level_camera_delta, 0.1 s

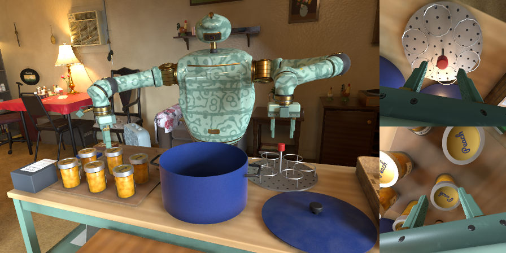R -356 352 1022, 0 100 0, -43 1 90, 57. L 337 334 967, -1 100 -1, 97 1 -24, 56. Base. Camera 1282, -1 28 96, 100 5 0

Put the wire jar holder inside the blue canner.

R500500500500500500500 L499533497500501500500
